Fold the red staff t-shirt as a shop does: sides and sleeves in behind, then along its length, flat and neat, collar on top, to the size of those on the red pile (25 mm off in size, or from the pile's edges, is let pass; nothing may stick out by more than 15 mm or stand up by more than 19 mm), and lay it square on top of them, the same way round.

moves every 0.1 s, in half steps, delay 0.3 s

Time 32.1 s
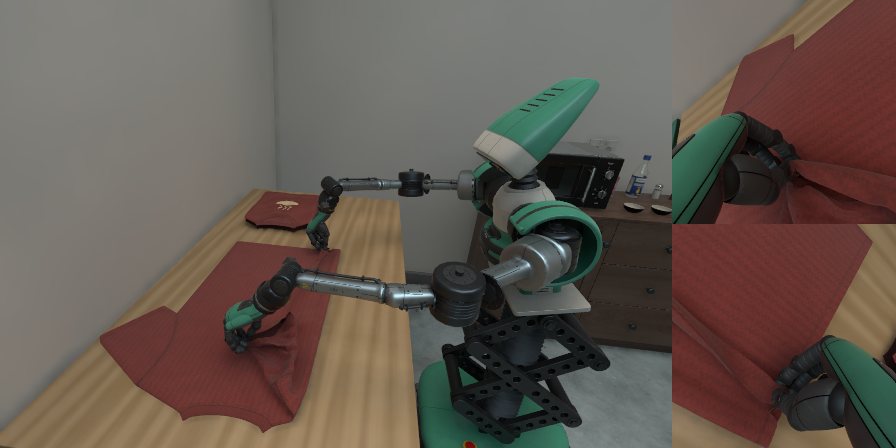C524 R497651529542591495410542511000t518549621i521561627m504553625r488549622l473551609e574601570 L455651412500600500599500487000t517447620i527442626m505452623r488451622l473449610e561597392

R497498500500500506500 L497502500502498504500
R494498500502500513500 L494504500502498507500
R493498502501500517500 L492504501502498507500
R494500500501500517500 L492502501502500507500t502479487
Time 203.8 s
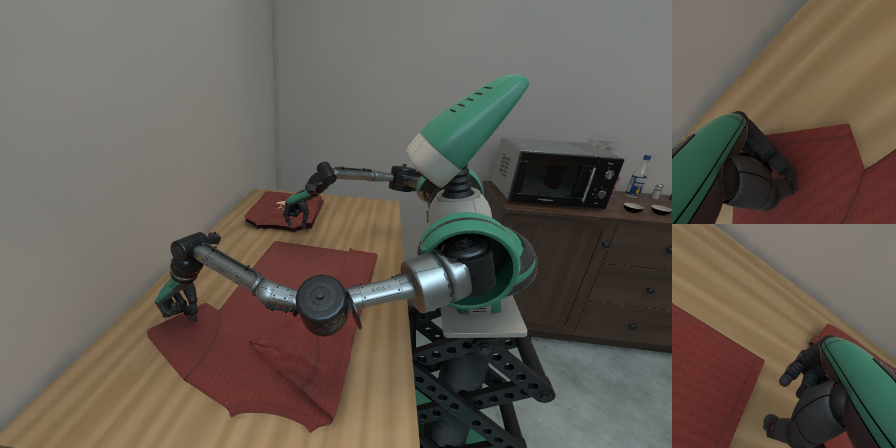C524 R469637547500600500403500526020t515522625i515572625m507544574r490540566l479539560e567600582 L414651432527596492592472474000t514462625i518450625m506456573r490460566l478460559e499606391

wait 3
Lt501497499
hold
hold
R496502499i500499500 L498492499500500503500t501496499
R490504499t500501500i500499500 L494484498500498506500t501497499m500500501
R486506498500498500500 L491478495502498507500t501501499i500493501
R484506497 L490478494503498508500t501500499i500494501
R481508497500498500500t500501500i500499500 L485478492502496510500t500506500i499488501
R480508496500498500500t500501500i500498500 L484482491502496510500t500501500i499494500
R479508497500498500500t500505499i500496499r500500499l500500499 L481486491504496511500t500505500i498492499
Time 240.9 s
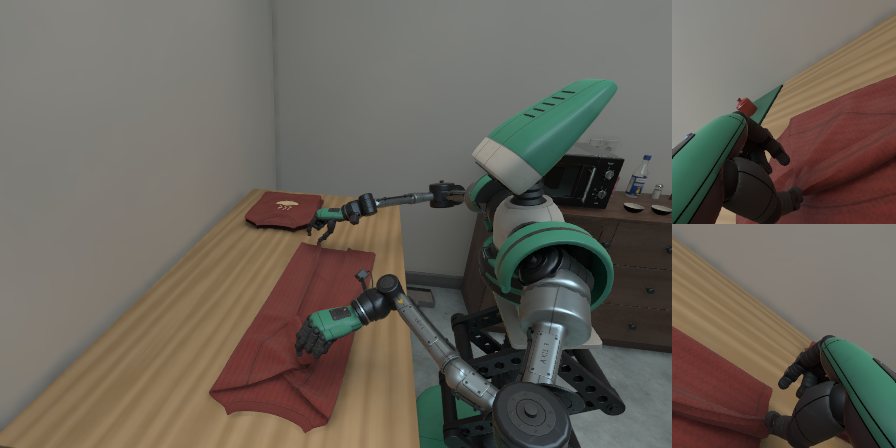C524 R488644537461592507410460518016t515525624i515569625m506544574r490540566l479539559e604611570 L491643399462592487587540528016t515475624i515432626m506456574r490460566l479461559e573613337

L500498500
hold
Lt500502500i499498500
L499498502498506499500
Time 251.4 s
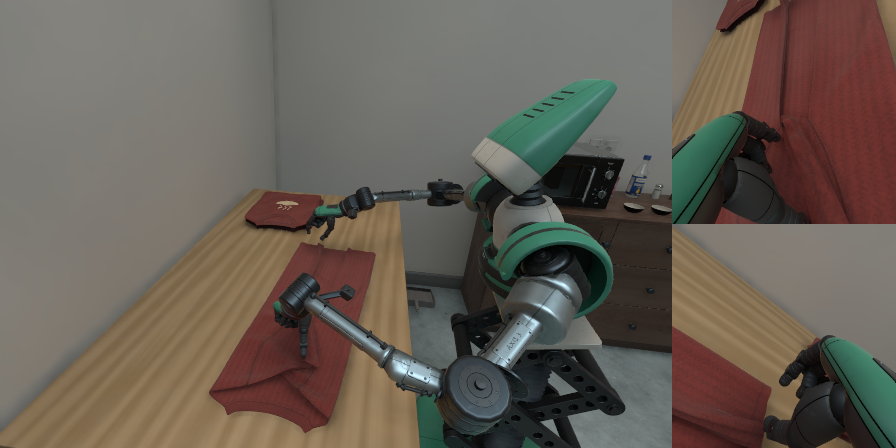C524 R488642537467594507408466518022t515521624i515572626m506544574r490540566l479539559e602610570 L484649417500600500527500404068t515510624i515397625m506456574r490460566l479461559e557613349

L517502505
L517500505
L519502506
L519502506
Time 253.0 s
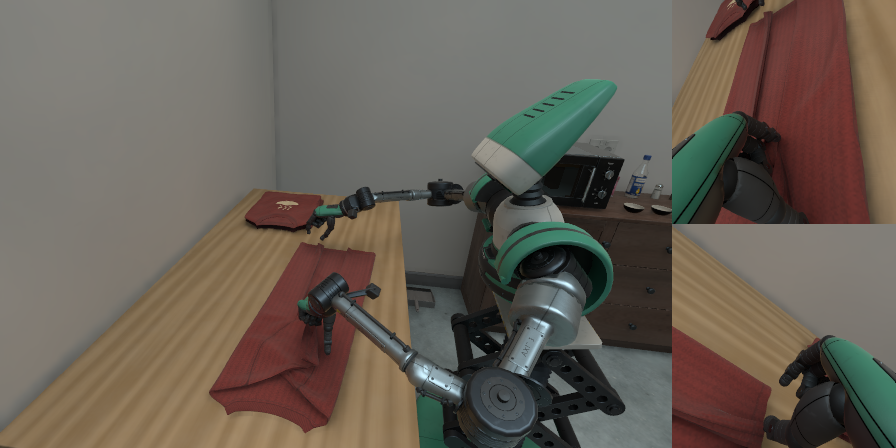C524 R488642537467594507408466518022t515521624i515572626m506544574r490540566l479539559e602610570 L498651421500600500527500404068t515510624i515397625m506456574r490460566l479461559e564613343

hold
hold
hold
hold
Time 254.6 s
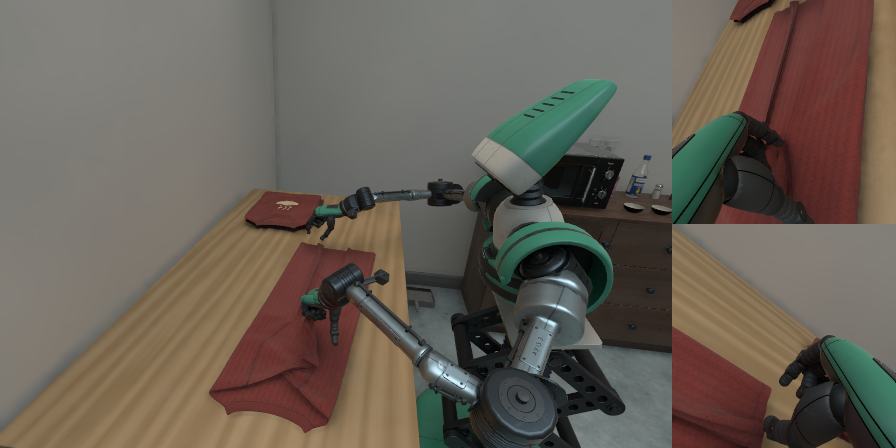C524 R488642537467594507408466518022t515521624i515572626m506544574r490540566l479539559e602610570 L500644419500600500545500411058t515503625i515404626m506456574r490460565l479461559e567609339

L496496489498470499500t500496500i500503500
L496496486498468499500t500495500i500504500e508484491
L495496488498468499500t500495500
L495496488498466499500t500495500i500504500
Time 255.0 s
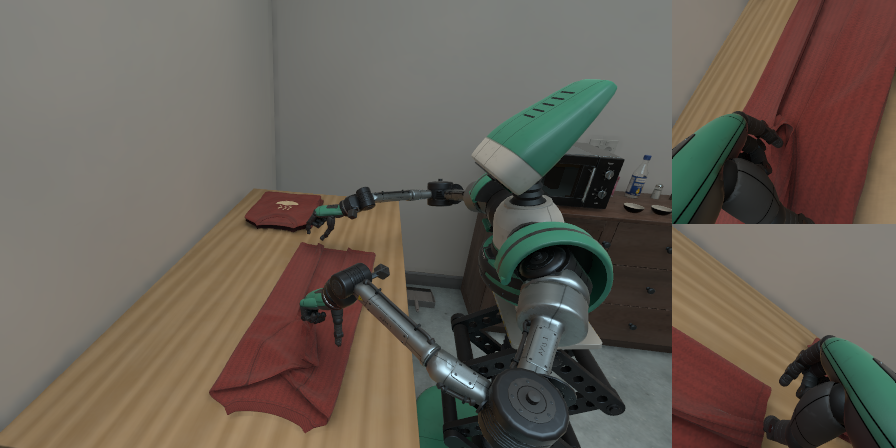C524 R488642537467594507408466518022t515521624i515572626m506544574r490540566l479539559e602610570 L499643417501600499562499422057t515503624i515406626m506456574r490460566l478461559e569607337

L495498488498466499500t500495500i500504500
L495498488498466499500t500495500i500504500
L494496489498466499500t500495500i500504500
L492496491500466497500t500495500i500504500
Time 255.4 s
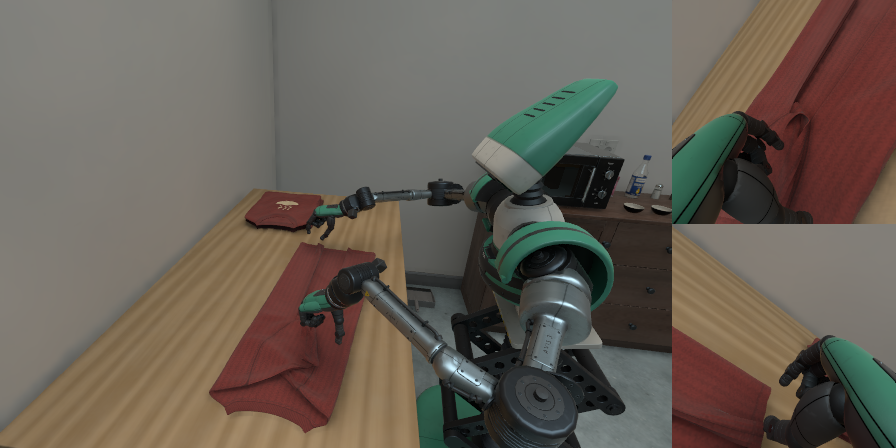C524 R488642537467594507408466518022t515521624i515572626m506544574r490540566l479539559e602609570 L498642414503600499578498438049t515497624i515410626m506456574r490460566l478461559e570605336

L491498489500466497500t500496500i500504500
L491498489497466497500t500496500i500504500
L491498489497468497500t500496500i500504500
L491498492497468497500t500496500i500505500
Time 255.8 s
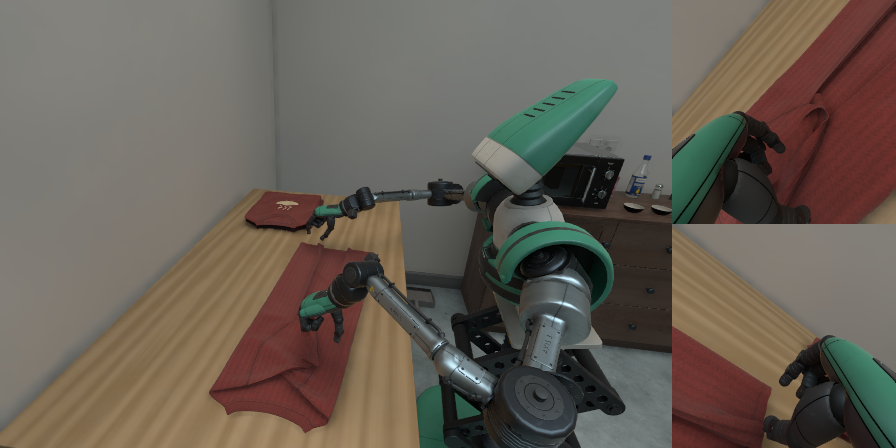C524 R488642537467594507408466518022t515521624i515572626m506544574r490540566l479539559e602609570 L497642412504600500591496459041t515492624i515416626m506456574r490460566l478461559e570605336

L489500491498468499500t500496500
L491498492498470499500t500496500i500504500
L491498492498472499500t500496500
L490498494498472499500t500499500i500503500
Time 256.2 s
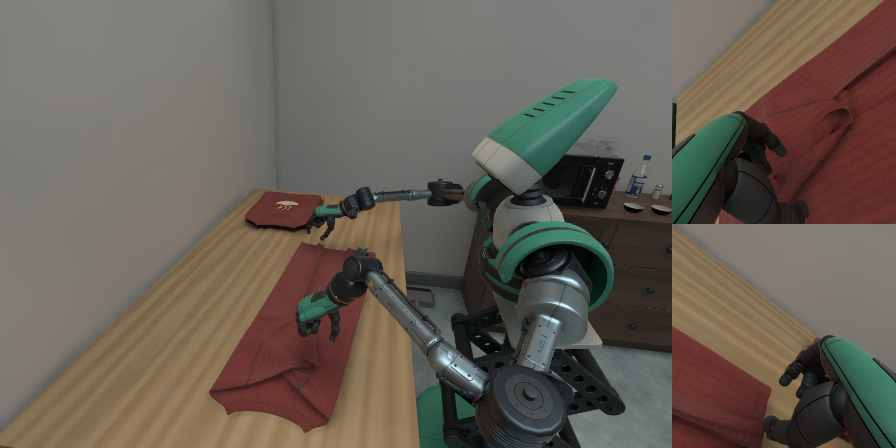C524 R488642537467594507408466518022t515521624i515572626m506544574r490540566l479539559e602609570 L495641410506600500598494481034t515487624i515421626m506456574r490460566l478461559e567607338

L488500495498474499500t501494499i501508499m500500498r500500499l501500499
L490500494498476496500t500496500i500503500m500500501r500499500l501500500
L493500496498478496500i500504500m500500499r500499500
L493498496498478499500t500494499i500506499m500500498r500500498l500500498
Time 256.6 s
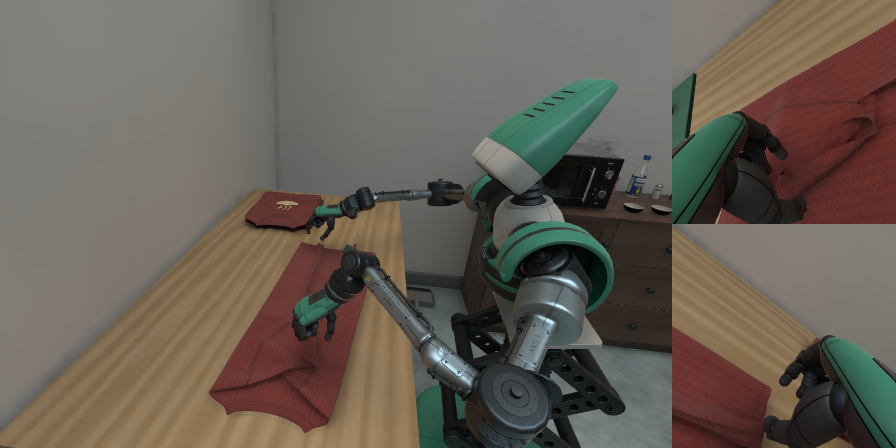C524 R488642537467594507408466518022t515521624i515572626m506544574r490540566l479539559e602609570 L493641408507600501600493502028t515483624i515424626m506456574r490460566l478461559e564609341

L491498498500480500500t500501500i500501500m500500501r500500501l500500501
L494498498500484500500t500496499i500504499m500500501r500501500l499500500
L496500499t500501501i500497501r500500501l500500501
L498500499498496499500
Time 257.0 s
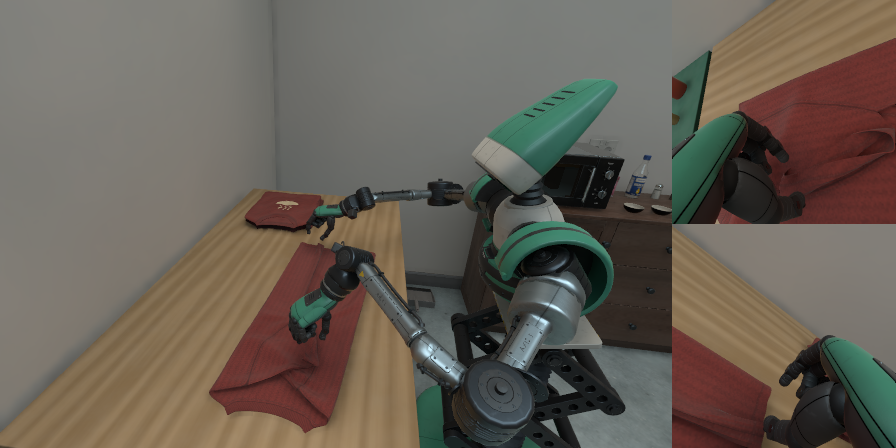C524 R488642537467594507408466518022t515521624i515572626m506544574r490540566l479539559e602609570 L491641407509600502598491519021t515479624i515430625m506457573r490459565l479461559e561610344

hold
hold
L498500499501502498500
L494500498501504496500t500499500
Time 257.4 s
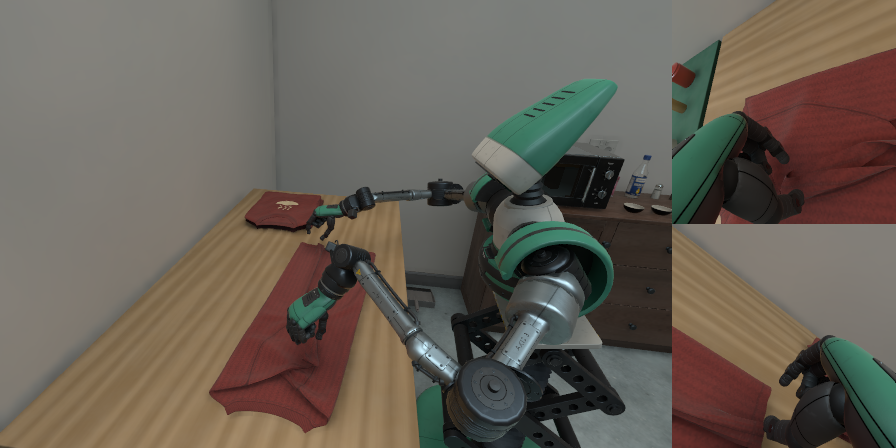C524 R488642537467594507408466518022t515521624i515572626m506544574r490540566l479539559e602609570 L490641407509600503596491526019t515477624i516430626m506457574r490460566l479461559e560611346

L491500495501506493500
L491500495502506491500i500501500
L491500495504506490500t500499500
L491502495502508489500t500499500i500502500
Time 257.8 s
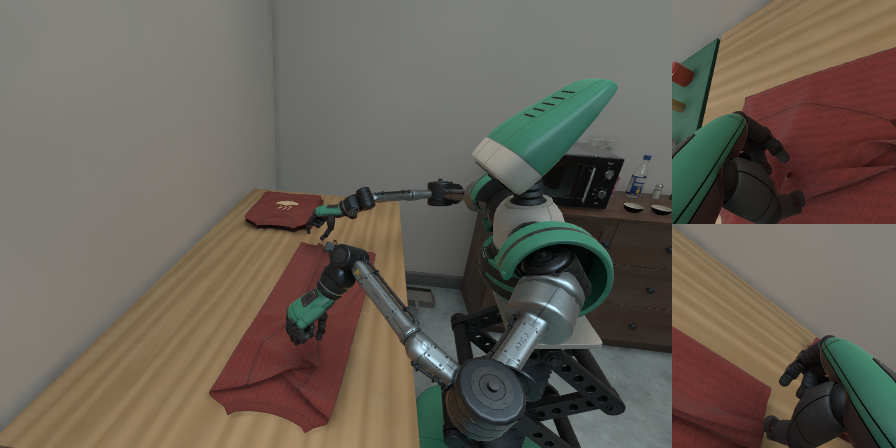C524 R488642537467594507408466518022t515521624i515572626m506544574r490540566l479539559e602609570 L489642407511599503596489525020t515478625i516429626m506457574r490460566l479461559e560611346

L491504495502508489500
L491506495502506489500t500499500i500502500
L493506496502506489500i499501500
L495506496502506489500i499502500
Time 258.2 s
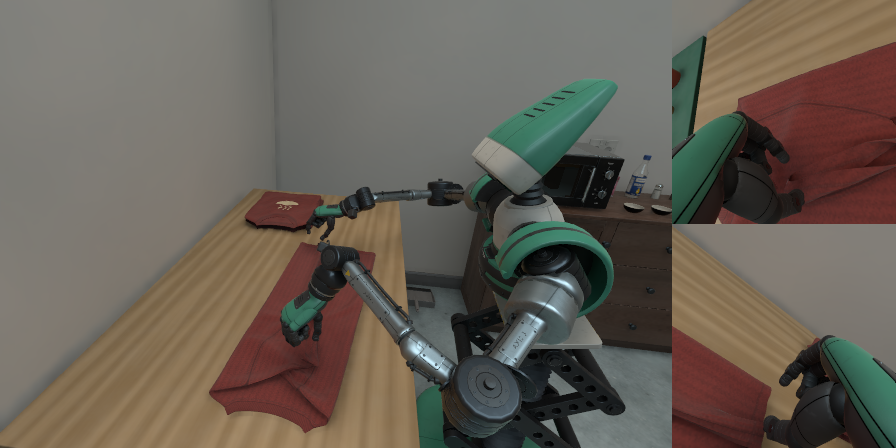C524 R488642537467594507408466518022t515521624i515572626m506544574r490540566l479539559e602609570 L488642406518598504596482520018t515476625i516430626m506457574r490460566l479461559e558611347

L497510497502506489500t499499500i499501500
L497516497502504489500
L497522497502502491500t500499500
L498522499501502493500t500499500
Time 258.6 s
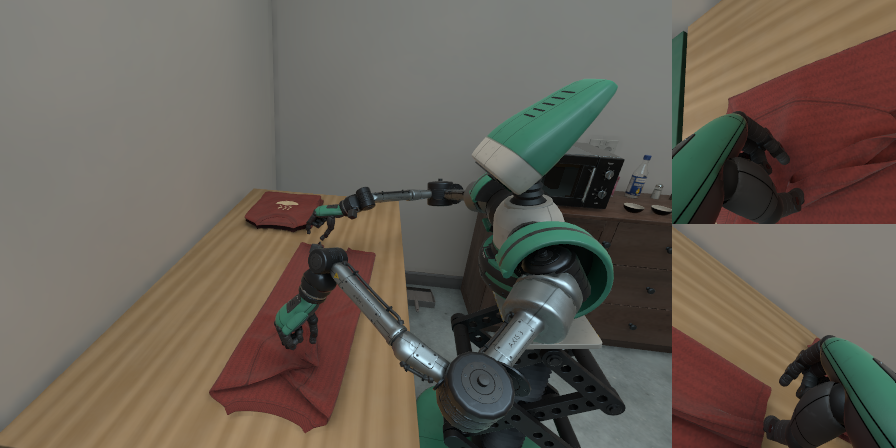C524 R488642537467594507408466518022t515521624i515572626m506544574r490540566l479539559e602609570 L487643405526596504595473516017t515476625i515431626m506457574r490460566l479461559e557611349

L500514500
hold
hold
hold
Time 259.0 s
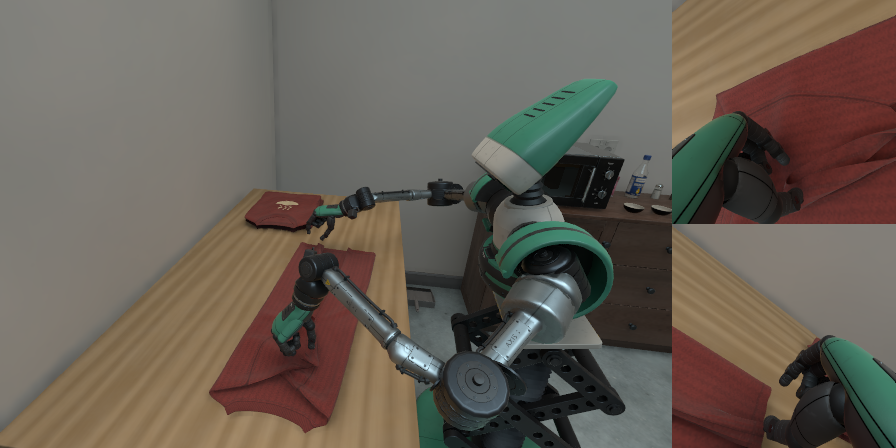C524 R488642537467594507408466518022t515521624i515572626m506544574r490540566l479539559e602609570 L486647404533594505593467513016t515475625i515432626m506457574r490460566l479461559e556612350

L503500500
L506500500
L507500501e504492493
L508498499501500498500e504492493
L508498499
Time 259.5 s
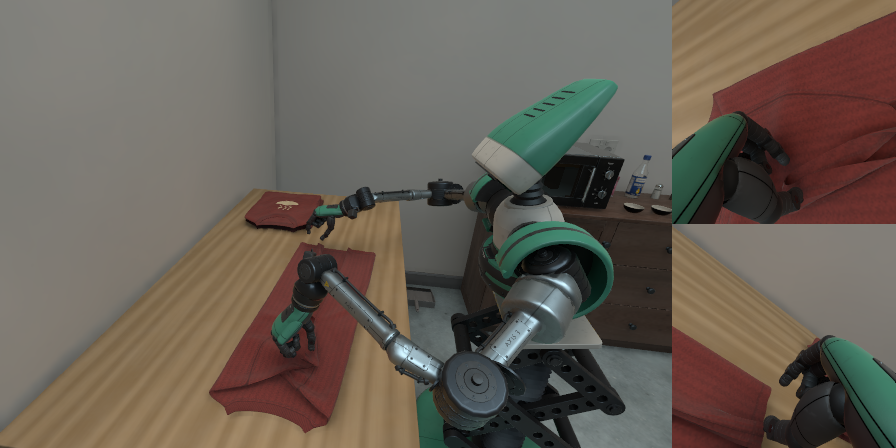C524 R488642537467594507408466518022t515521624i515572626m506544574r490540566l479539559e602609570 L486648405533594504593466513015t515474625i515432626m506457574r490460566l479461559e556612350

L507500501
L504500501
hold
hold
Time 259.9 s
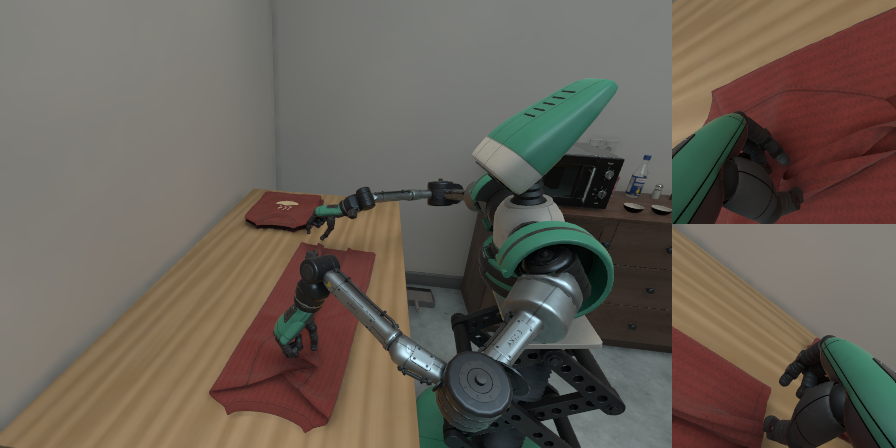C524 R488642537467594507408466518022t515521624i515572626m506544574r490540566l479539559e602609570 L488648405534594505593466513015t515474625i515432626m506457574r490460566l479461559e557611349

Lt500497500i500504500
Lt501495499i501506499
L503500500t500498500i500504500
Lt500499499i500504499
L503498500t500495499i501506498m500500499r500500499l500500499
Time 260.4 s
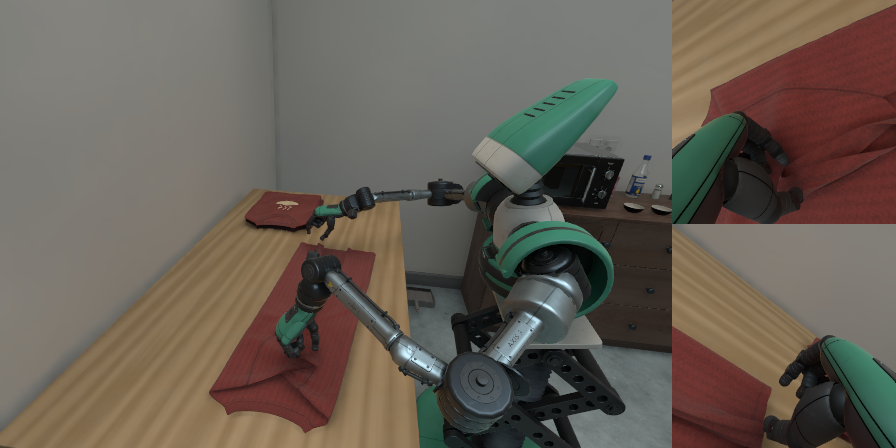C524 R488642537467594507408466518022t515521624i515572626m506544574r490540566l479539559e602609570 L488648405534594505593466513014t515474625i515432626m506457574r490460566l479461559e557611349

L502498501t500499500i500501500m500500501r500500501l500500501
Lt500497499i500504499m500500499r499500500l501500500
Lt500495499i500506499m500500497r500500498l500500498
Lt500498501i500501501m500500501r500500501l501500500
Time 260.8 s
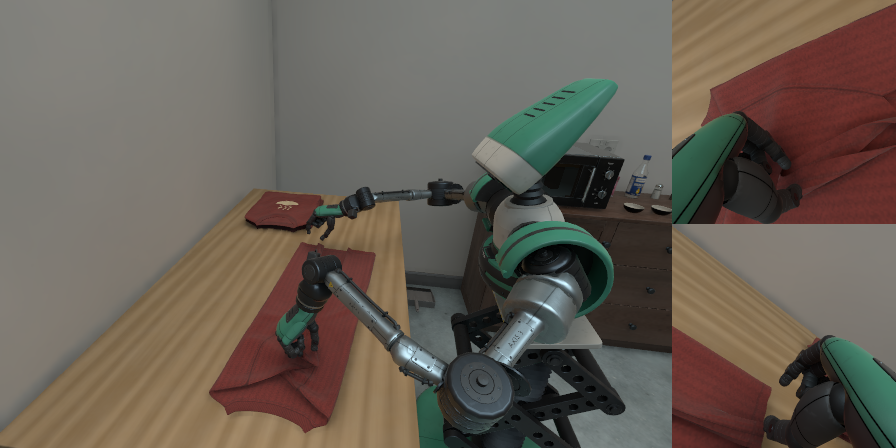C524 R488642537467594507408466518022t515521624i515572626m506544574r490540566l479539559e602609570 L489648405534594505593466513008t515470624i515439625m506457574r490460566l479461559e557611349

Li500499501m500500502r500500501l500500501
L503500500t500502501i500499501m500500502r500500501
Lt500499500i500499500
Lt500499500
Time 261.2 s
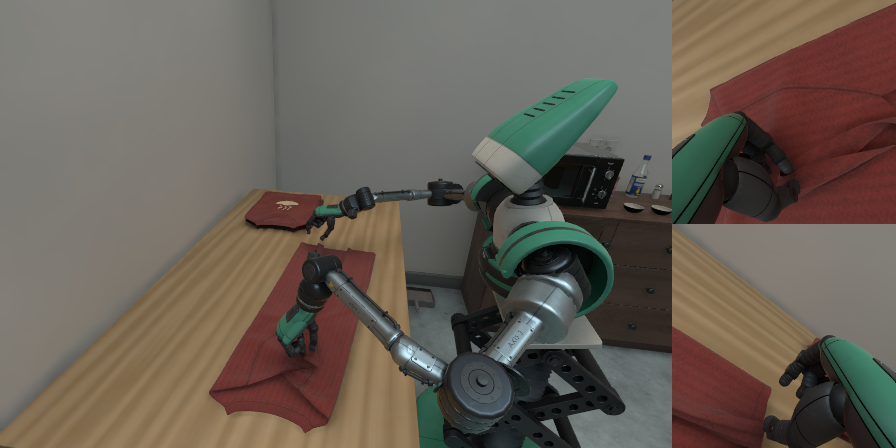C524 R488642537467594507408466518022t515521624i515572626m506544574r490540566l479539559e602609570 L489648405534594505593466513000t515466623i516444624m506457572r490460565l479461558e557611349

hold
Li500501500
Lt500495499i501505499m500500499r500500499l500500499
Lt500498500i500502500m499500500r500500501l501500500
Lt500497499i500502499m499500500r500499500
Lt500494498i500505498m500500498r500499498l500500498
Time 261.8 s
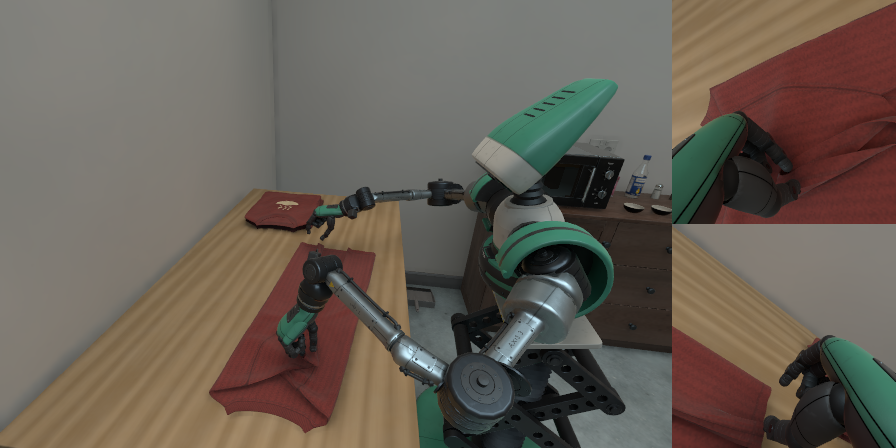C524 R488642537467594507408466518022t515521624i515572626m506544574r490540566l479539559e602609570 L489648405534594505593466513002t515466624i516441625m506457574r490460566l479461560e557611349

L503498500t499497500i500503500m500500501r499500500l499500500
Li500501501r500500501l500500501
Lt500500501l500500501
Lt500497501i500503501
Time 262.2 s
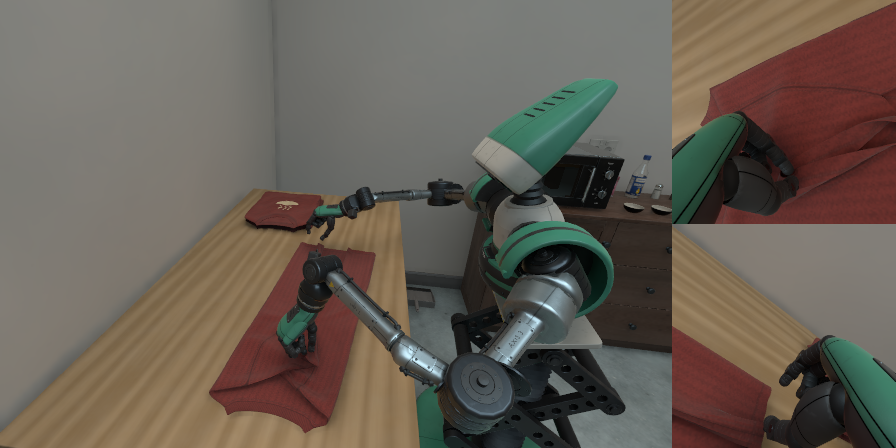C524 R488642537467594507408466518022t515521624i515572626m506544574r490540566l479539559e602609570 L489648405534594505593466513000t516461623i517446624m506457573r490459565l479461559e557611349

Lt500496500i500504500
Lt500495500
Lt500494500i501506499
Li501506498
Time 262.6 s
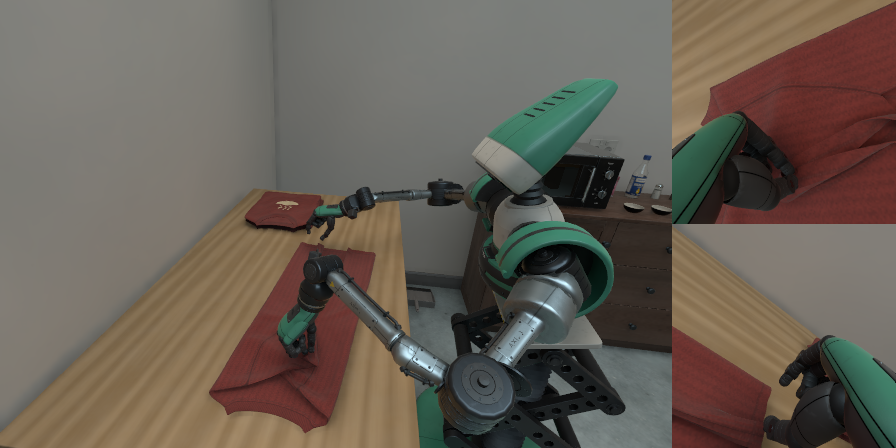C524 R488642537467594507408466518022t515521624i515572626m506544574r490540566l479539559e602609570 L489648405534594505593466513000t515460625i516446626m506457575r490459566l478461560e557611349

Lt501495499i501504499
Lt501490497i502510497m500500498r500500499l501500499
Lt501486495i502515495m501500497r500500497l501500497
Lt501485495i502517494m501500497
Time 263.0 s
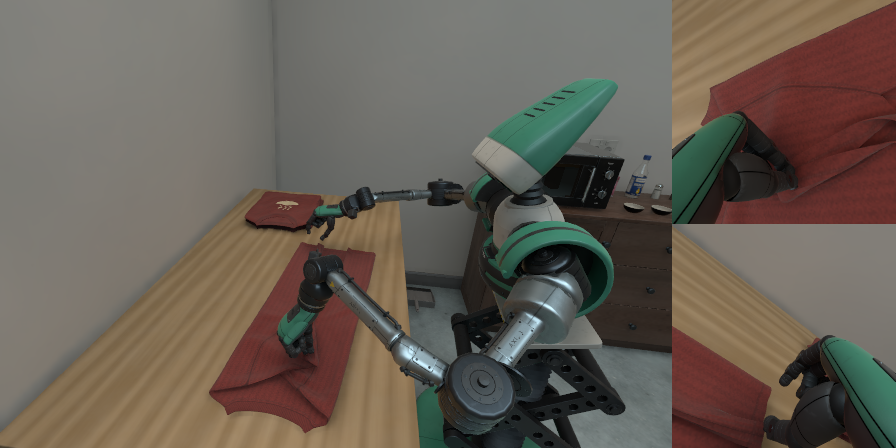C524 R488642537467594507408466518022t515521624i515572626m506544574r490540566l479539559e602609570 L489648405534594505593466513000t514459626i516448626m506457575r490459566l478461560e557611349

Lm500500497r500500497
Lt502483494i503515494m500500497r500500497l501500497
Lm500500497
Lm500500497r500500497
